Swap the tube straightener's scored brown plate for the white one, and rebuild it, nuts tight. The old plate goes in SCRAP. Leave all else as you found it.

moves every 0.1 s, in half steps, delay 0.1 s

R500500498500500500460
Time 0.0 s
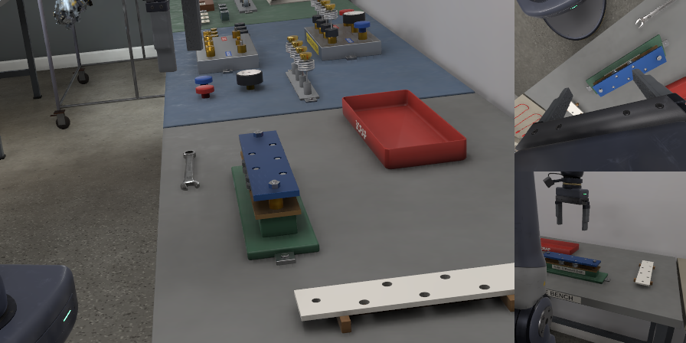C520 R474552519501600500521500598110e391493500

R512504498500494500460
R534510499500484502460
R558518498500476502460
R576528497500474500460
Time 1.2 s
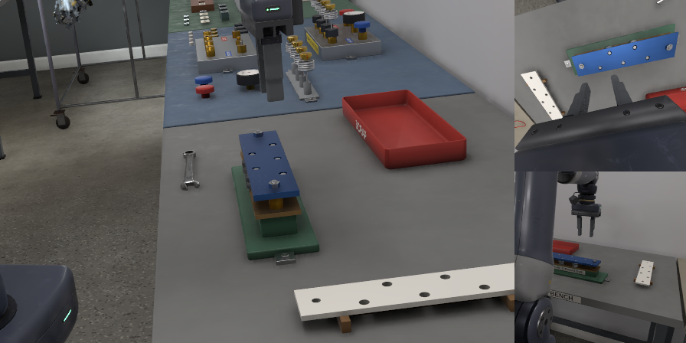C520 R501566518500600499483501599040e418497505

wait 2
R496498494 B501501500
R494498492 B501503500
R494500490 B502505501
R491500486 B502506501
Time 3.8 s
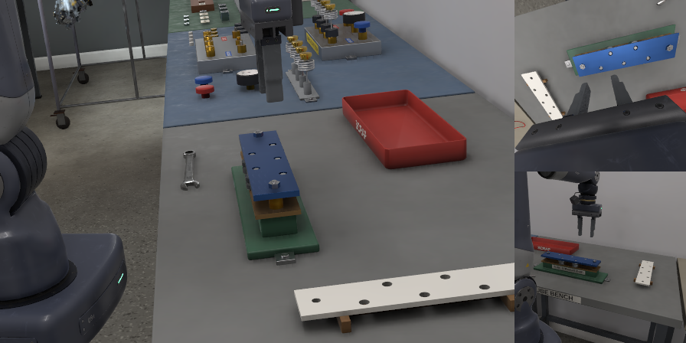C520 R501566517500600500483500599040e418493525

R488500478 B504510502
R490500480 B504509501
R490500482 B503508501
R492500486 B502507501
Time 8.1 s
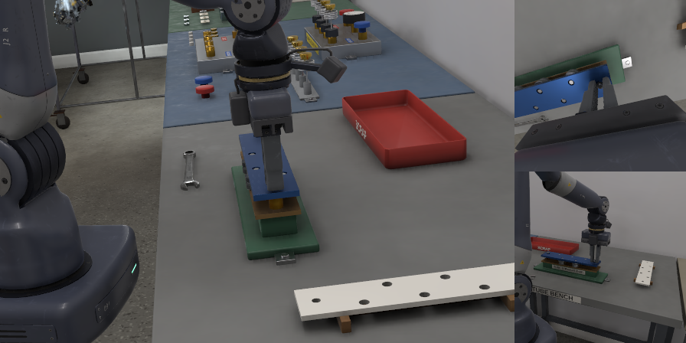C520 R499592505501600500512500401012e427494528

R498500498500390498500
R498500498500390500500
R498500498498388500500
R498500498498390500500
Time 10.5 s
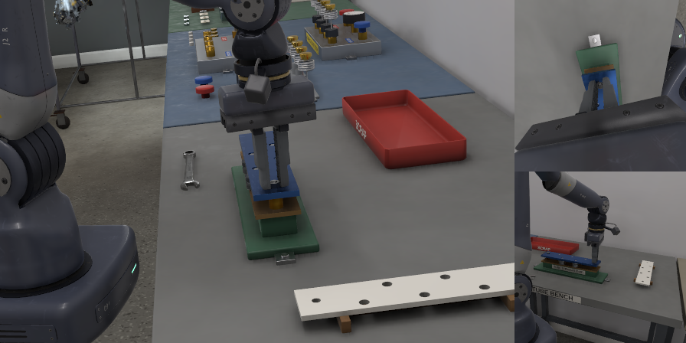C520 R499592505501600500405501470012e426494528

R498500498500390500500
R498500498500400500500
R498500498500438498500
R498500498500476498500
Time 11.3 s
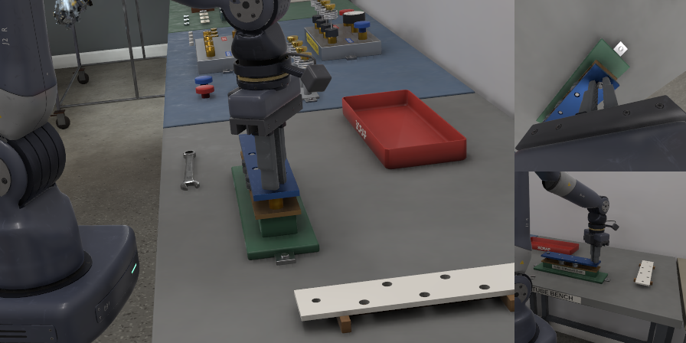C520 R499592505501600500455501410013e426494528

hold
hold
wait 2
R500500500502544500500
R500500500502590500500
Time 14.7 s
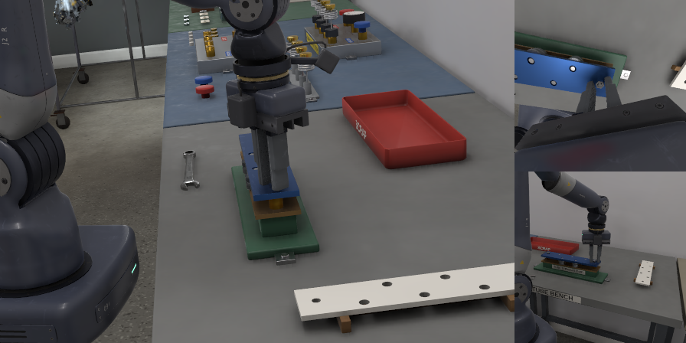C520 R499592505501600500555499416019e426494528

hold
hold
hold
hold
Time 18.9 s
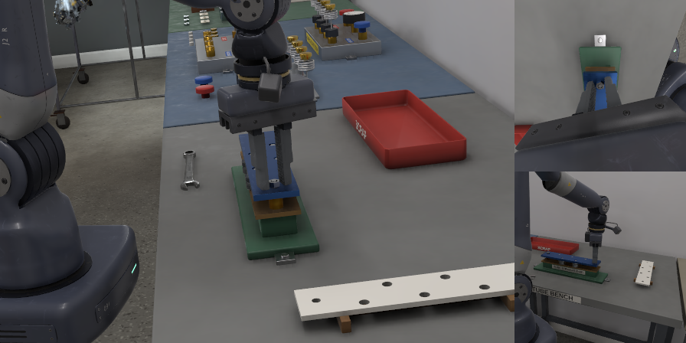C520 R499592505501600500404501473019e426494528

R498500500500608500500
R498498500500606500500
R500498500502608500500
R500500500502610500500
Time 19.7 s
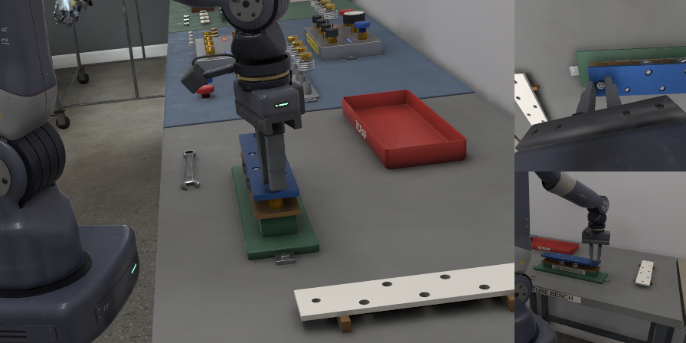C520 R499592505501600500476501597019e426494528

R500498500500608500500
R500498500500606500500
R500500500502608500500
R498500498502608500500
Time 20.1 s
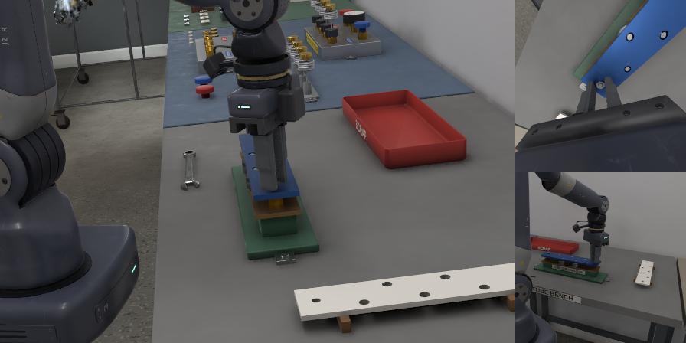C520 R499592505501600500554500584019e426494528

R498500498500608500500
R498498500500606500500
R500498500502606500500
R500500500502608500500
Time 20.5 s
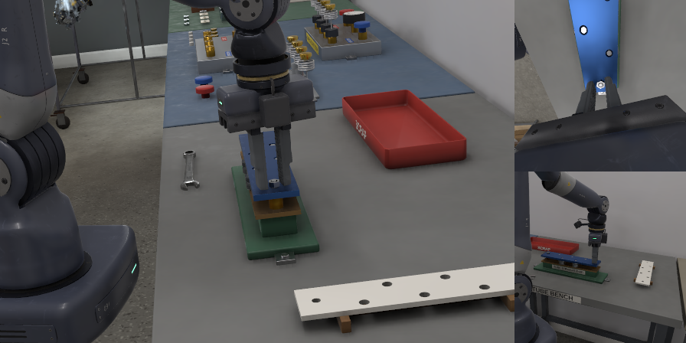C520 R499592505501600500598499520019e426494528

R500500500500608500500
R498500500500608500500
R498498500500608500500
R500500500500600500500
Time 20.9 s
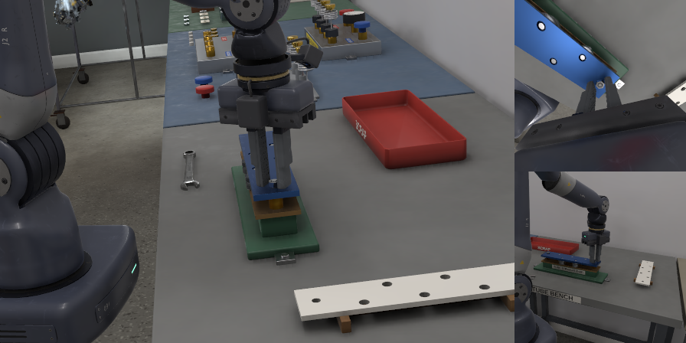C520 R499592505501600500582499442019e426494528

R500500500500562500500
hold
hold
R500498498500500500481
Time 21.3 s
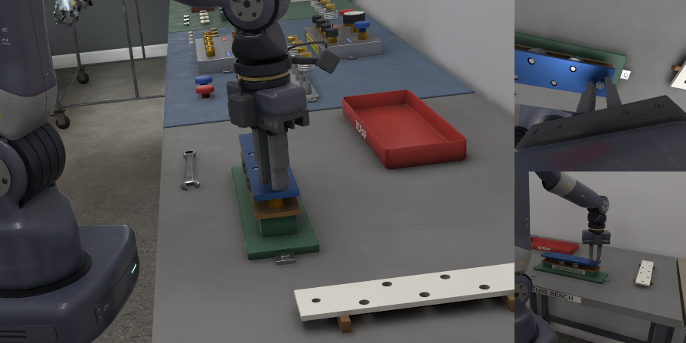C520 R499592505501600500555499416019e426494528

hold
hold
R500500498
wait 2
R500500498500456498500
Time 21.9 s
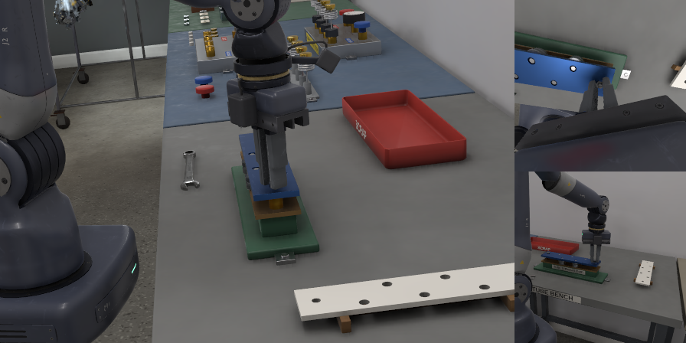C520 R499592505501600500555499416012e426494528

R500500498500410498500
R500500498500392500500
R500500500500394500500
R500500500498394500500
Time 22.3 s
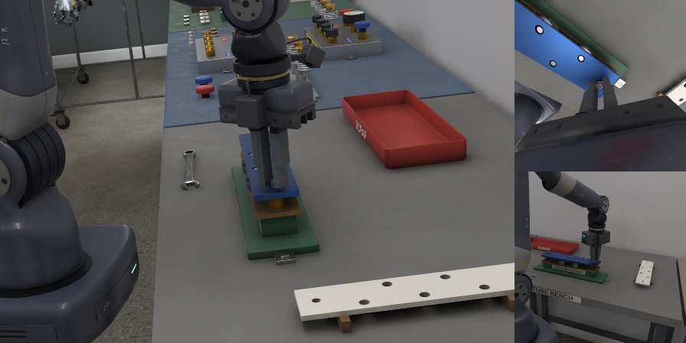C520 R499592505501600500590499455012e426494528

R498500500498392500500
R498500500500392500500
R498500500500392500500
R498500500500392500500
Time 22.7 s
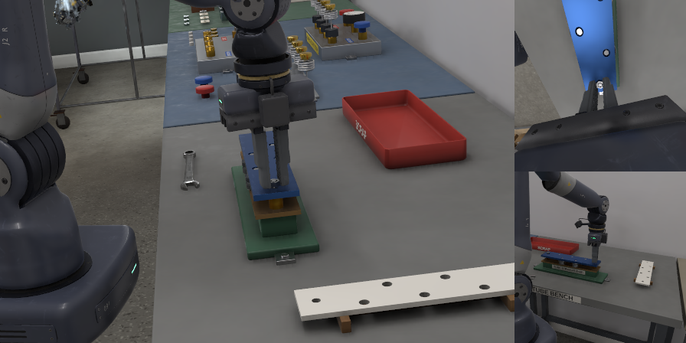C520 R499592505501600500594499533012e426494528

R498500500500392500500
R498500498500394500500
R498500498500392500500
R498500498500392500500
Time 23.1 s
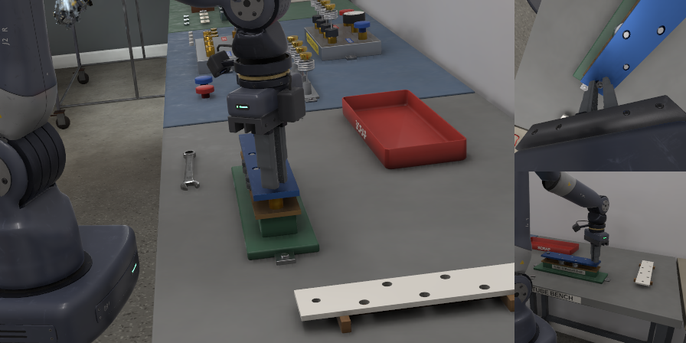C520 R499591505501600500542499591012e426494528

R496500498498394500500
R496500498498392500500
R496500498498392500500
R498500498500392500500
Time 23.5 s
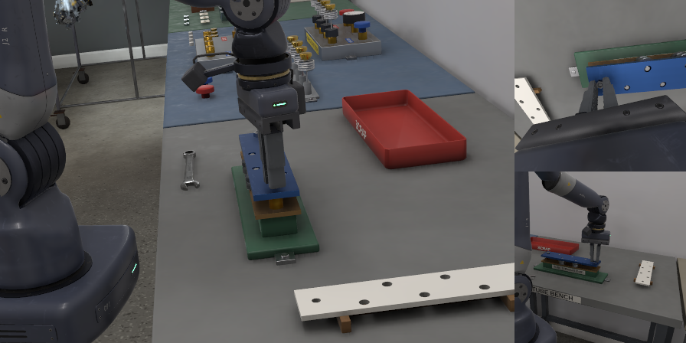C520 R499591505501600500463501593012e426494528

R498500498498392500500
R498500496498392500500
R498500496498392500500
R498500496498394500500
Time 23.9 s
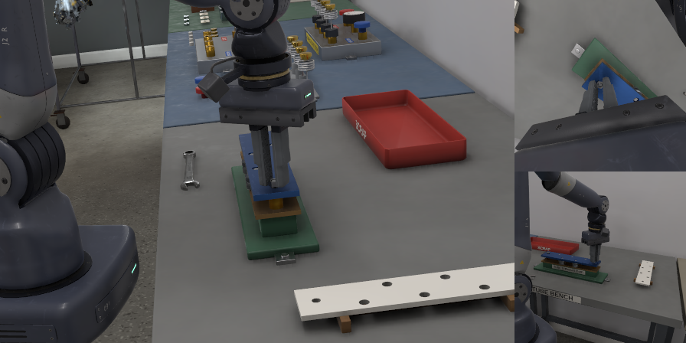C520 R499591505501600500407501537012e426494528

R498500496498392500500
R498500496498390500500
R498500496498392500500
R500500496498392500500
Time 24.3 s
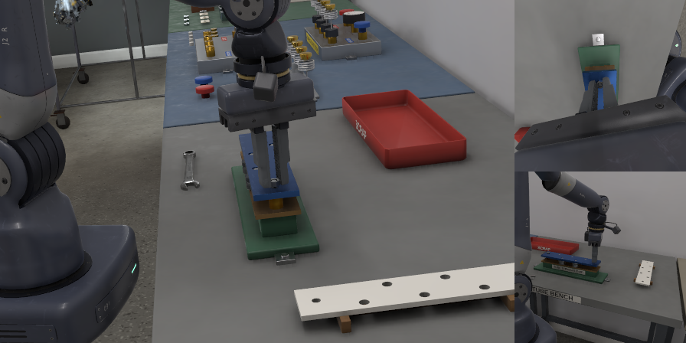C520 R499591505501600500409501460012e426494528

R500500496498398498510
R500500496500438498507
R500500498500476500500
hold
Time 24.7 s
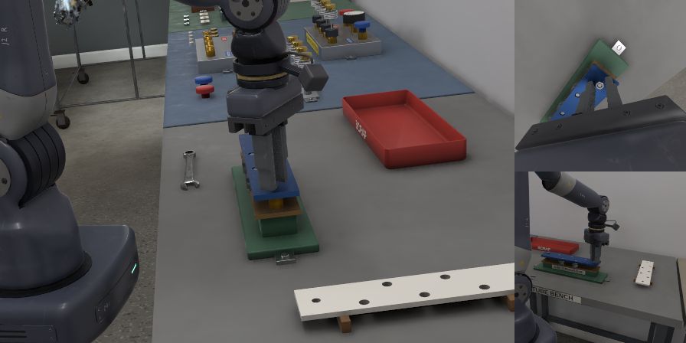C520 R499591505501600500453501411022e426494528

hold
R498498500
hold
hold
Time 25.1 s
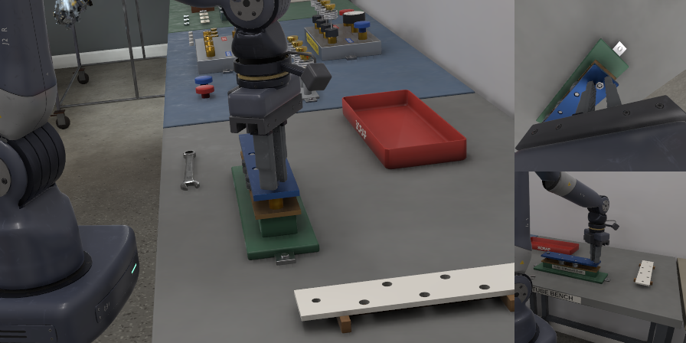C520 R499591505501600500455500411019e426494528

hold
R500500500500546500500
R500500500500590500500
R500500498500608500500
R498500498500606500500
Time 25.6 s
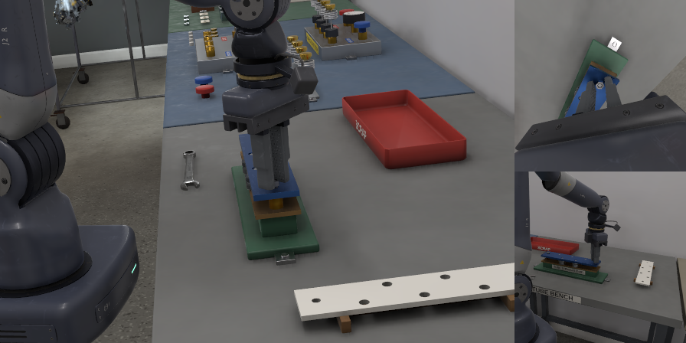C520 R499591505501600500428501430019e426494528

R498498500500608500500
R500498500502608500500
R500500500502608500500
R498500500500606500500
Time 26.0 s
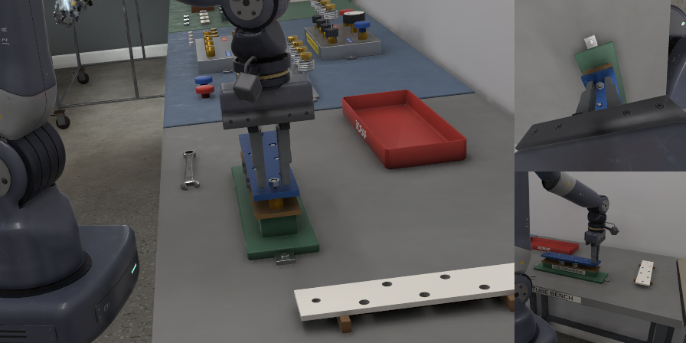C520 R499591505501600500400501503019e426494528

R498500500500606500500
R500500500500608500500
R500500498502608500500
R498498500502608500500
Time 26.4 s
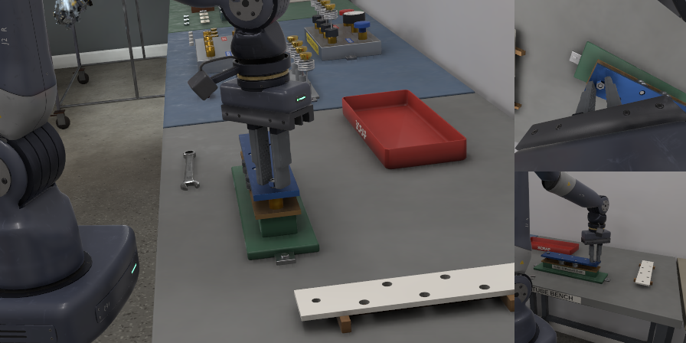C520 R499591505501600500433501574019e426494528

R498498500500608500500
R500500500500606500500
R500500500502606500500
R498500498502608500500
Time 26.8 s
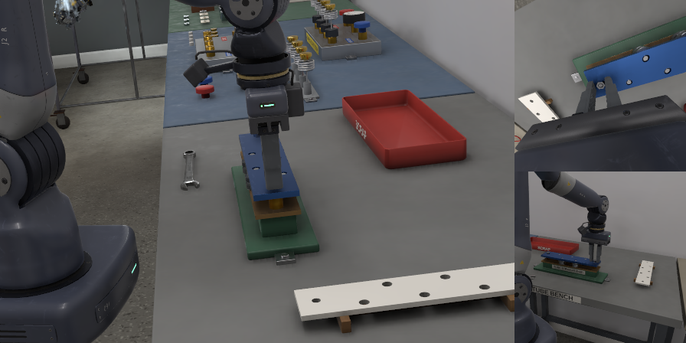C520 R499591505501600500506500600019e426494528

R498498498500608500500
R500498500500608500500
R500500500502608500500
R500500500502608500500
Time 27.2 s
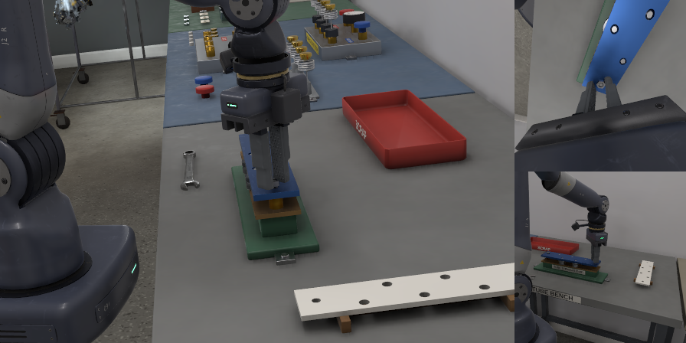C520 R499591505501600499576499565019e426494528

R498500500500608500500
R498500500500606500500
R500500500502608500500
R500498498502608500500
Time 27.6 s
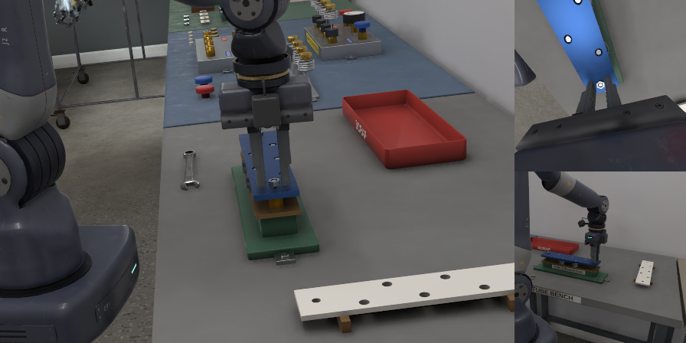C520 R499591505501600500599499490019e426494528

R498498498500608500500
R498498500500602500500
R500500500500562500500
R500500500500524500500
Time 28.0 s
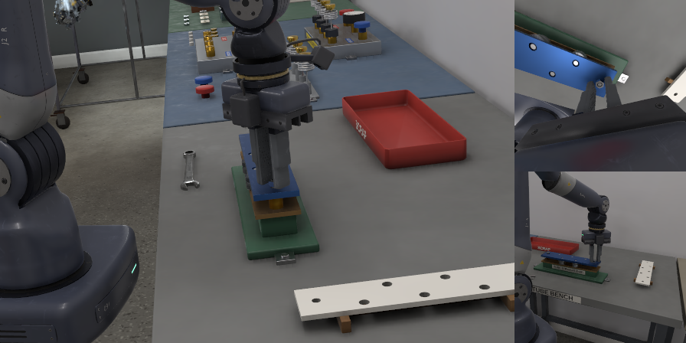C520 R499591505501600500563499422019e426494528

hold
R498500500500500500481
hold
hold
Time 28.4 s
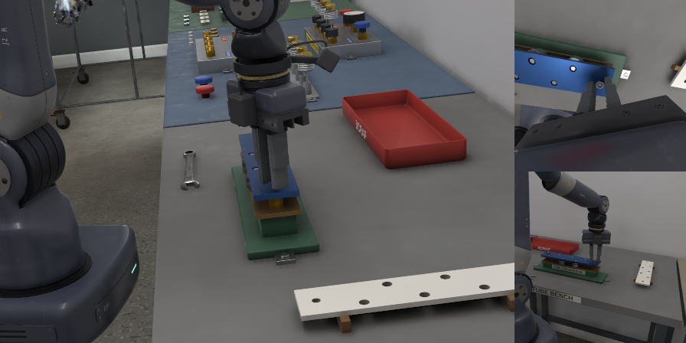C520 R499591505501600500554499416014e426494528

hold
hold
hold
R500498498500454500500
R500498498500410500500
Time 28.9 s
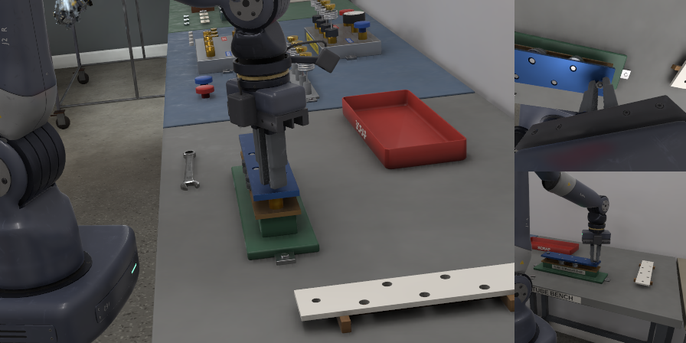C520 R499591505501600500554499416012e426494528

R500498500500394500500
R500498500500392500500
R500498500500392498500
R498498500500392498500
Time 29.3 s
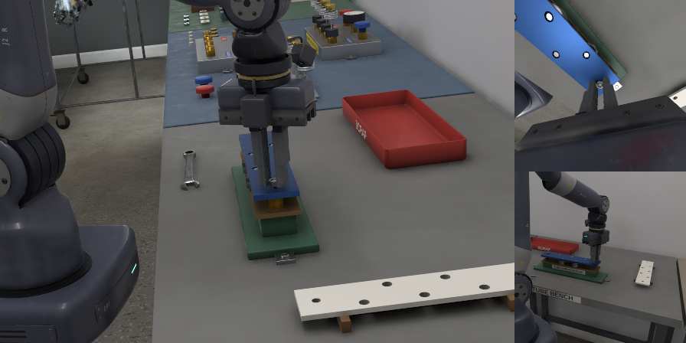C520 R499591505501600500596499473012e426494528

R498498500498394500500
R498498500498392500500
R498498500500390500500
R498498500500392500500
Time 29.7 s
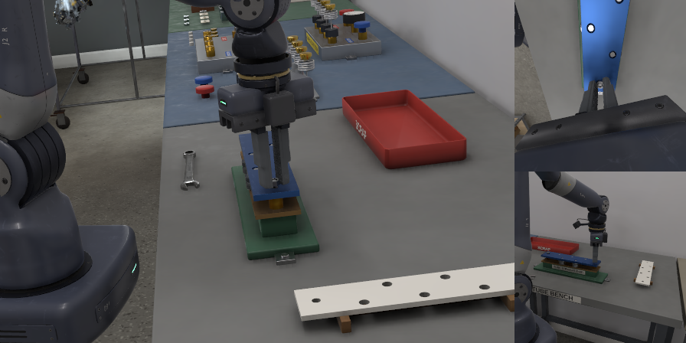C520 R499591505501600500586499551012e426494528

R498498500500392500500
R496498498500394500500
R496498498500394500500
R496498498498394500500
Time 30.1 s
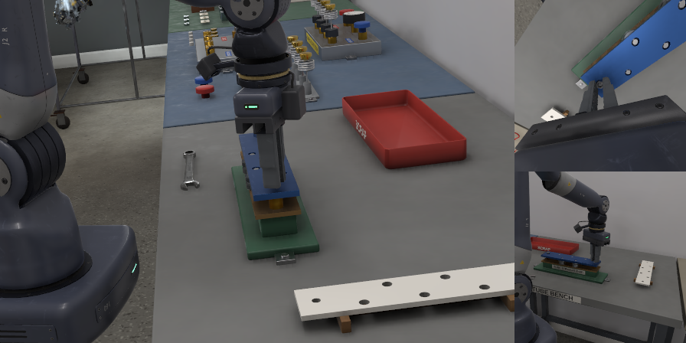C520 R499591505501600500522499598012e426494528

R496498498498394500500
R496498498498392500500
R496498498498390500500
R496498496498390500500
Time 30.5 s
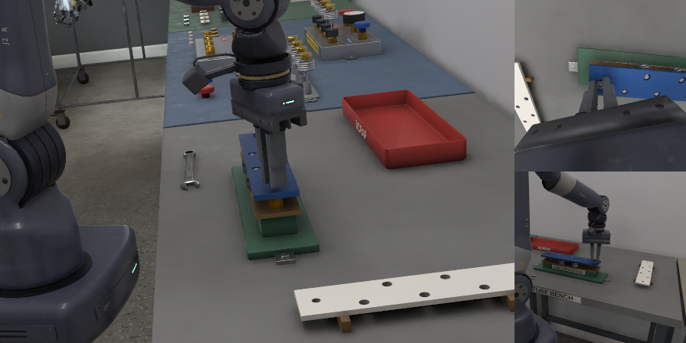C520 R499591505501600500446500584012e426494528

R498498496498392500500
R498498496498392500500
R498498496498392500500
R498498496498394500500
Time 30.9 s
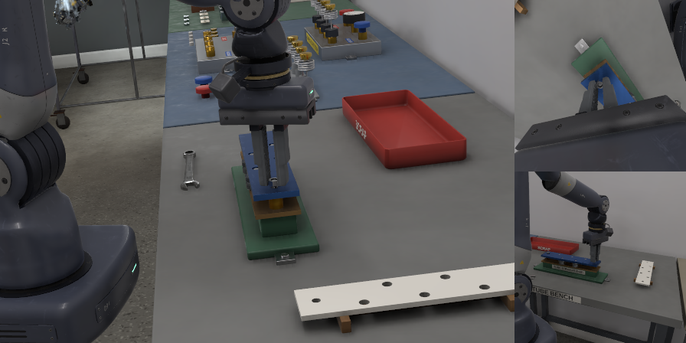C520 R499591505501600501402501518012e426494528

R498498496498394498500
R498498496498394498500
R500498496498394498500
R500498496498400500510
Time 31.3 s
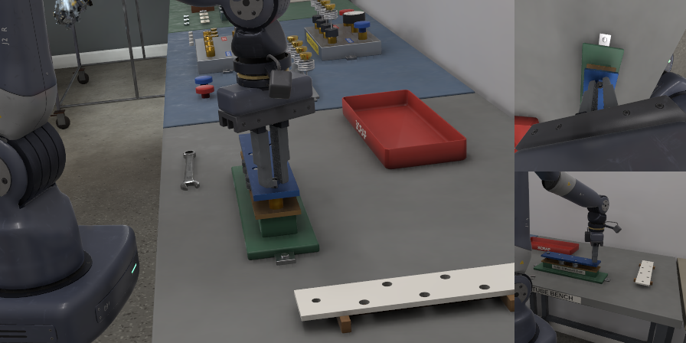C520 R499591505501600500419501442012e426494528

R500498496498438500507
R500500498500476500500
hold
hold
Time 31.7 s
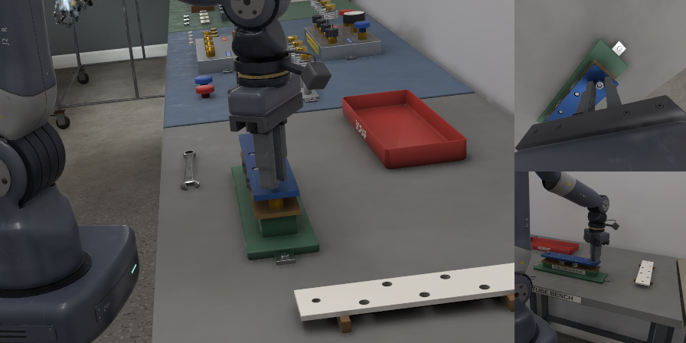C520 R499591505501600500455500411019e426494528

hold
R498498500500546498500
R498498500500590500500
R498500500500608500500
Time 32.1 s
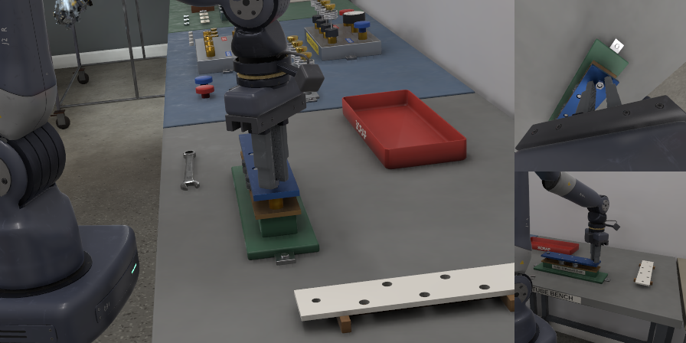C520 R499591505501600500436501423019e426494528

R500500500500608500500
R500500500500608500500
R500500498502608500500
R500500498502608500500
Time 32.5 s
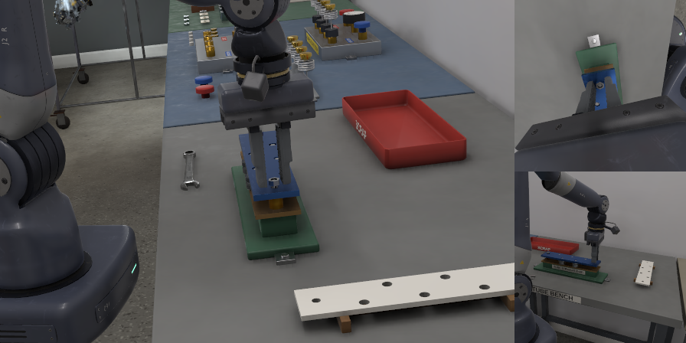C520 R499591505501600500400501493019e426494528

R498498500500606500500
R498498500500606500500
R498500500500606500500
R500500500502610500500
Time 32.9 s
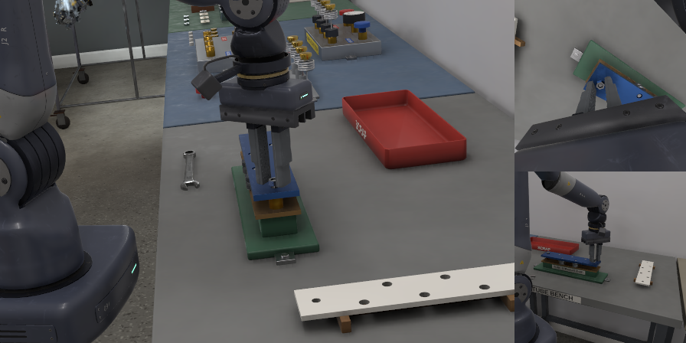C520 R499591505501600500425501566019e426494528

R500500500502608500500
R498500498500606500500
R498500498500608500500
R500498500502608500500
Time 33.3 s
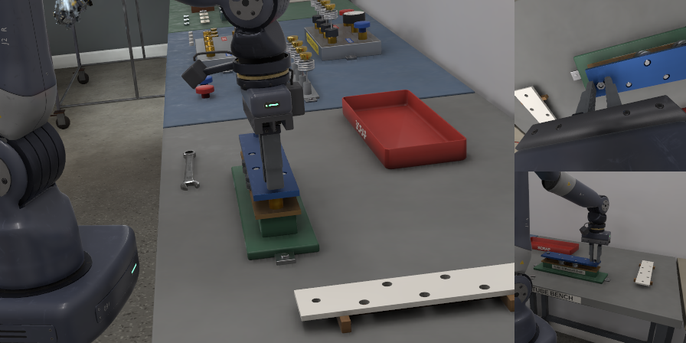C520 R499591505501600499497501600019e426494528

R500498500502606500500
R500500500500608500500
R498500500500606500500
R498500500502608500500
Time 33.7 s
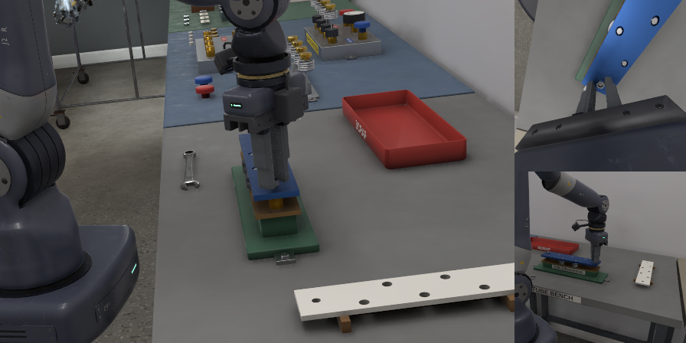C520 R499591505501600499569499572019e426494528

R498498500502610500500
R500498500500608500500
R500498500500608500500
R500500498502606500500
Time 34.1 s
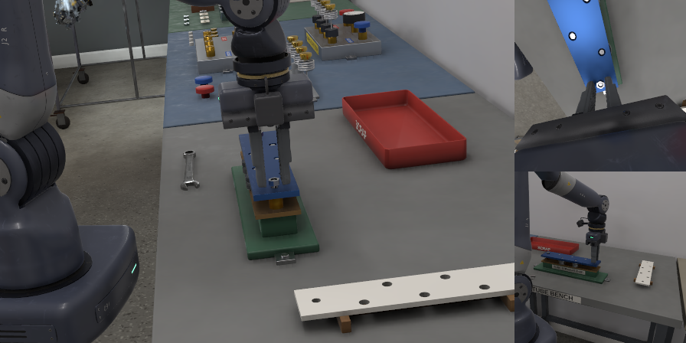C520 R499591505501600500600499500019e426494528

R500500498502608500500
R500500500500608500500
R498500500500600500500
R498500500500564500500
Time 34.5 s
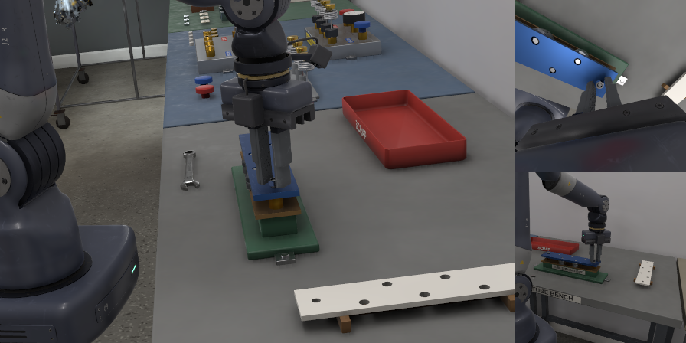C520 R499591505501600500570499428019e426494528

hold
hold
R500498500500500500481
hold
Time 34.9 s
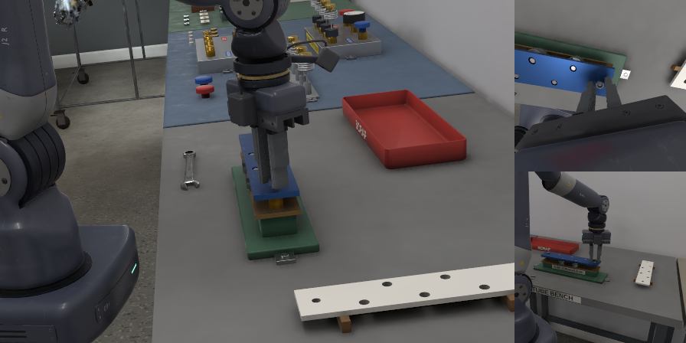C520 R499591505501600500555499416018e426494528

hold
hold
hold
hold
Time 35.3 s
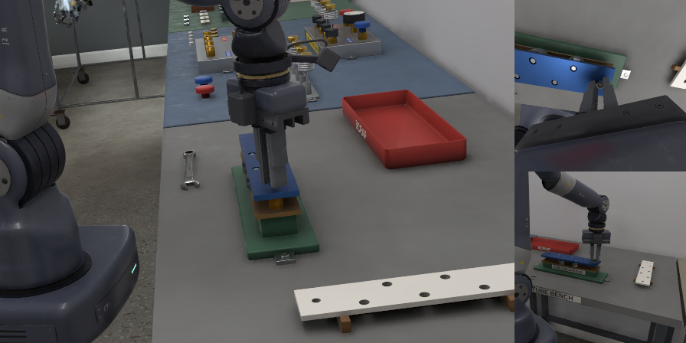C520 R499591505501600500555499416012e426494528

R498500498500456500500
R498500498500410500500
R498498498500392500500
R498498498500392500500
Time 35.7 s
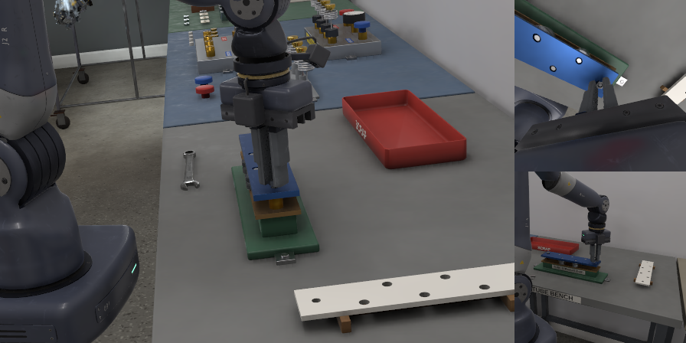C520 R499591505501600500584499446012e426494528

R498500498500392500500
R498500498498392500500
R498500498498392498500
R498500498500392500500
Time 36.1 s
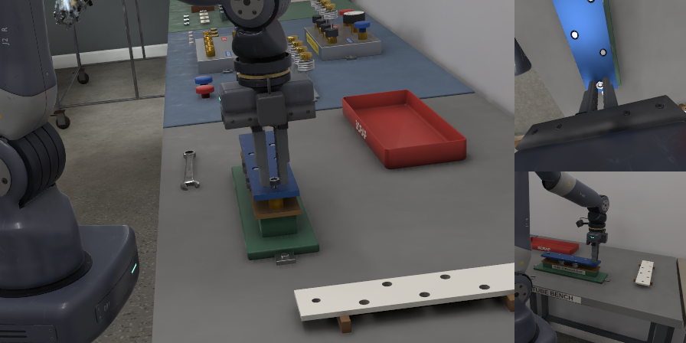C520 R499591505501600500597499523012e426494528

R498500498500392500500
R498500498500392500500
R498498498498392500500
R498498498498392500500
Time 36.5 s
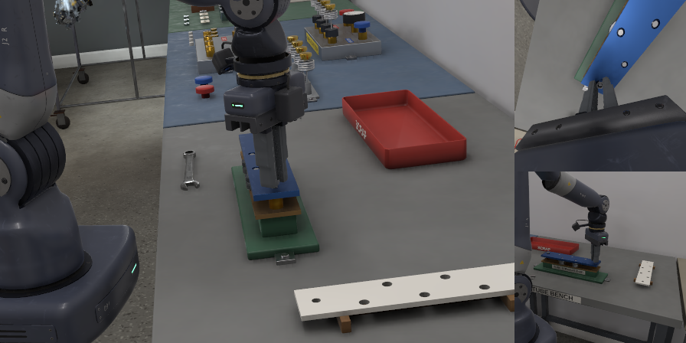C520 R499591505501600500550499586012e426494528

R498498498498392500500
R498498498498392500500
R498500498498392500500
R498500498500392500500
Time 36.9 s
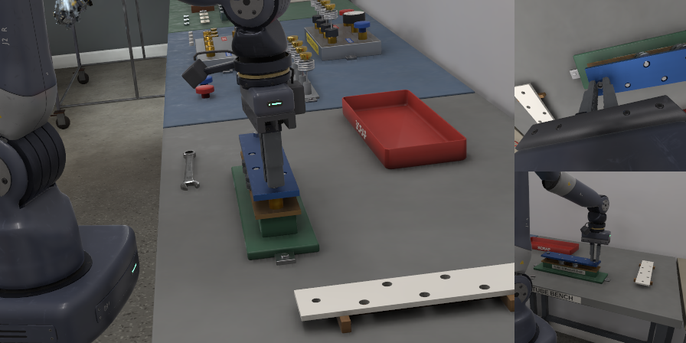C520 R499591505501600500473500596012e426494528

R498500498500392500500
R498500498498394500500
R498500498498392500500
R498500498498392500500
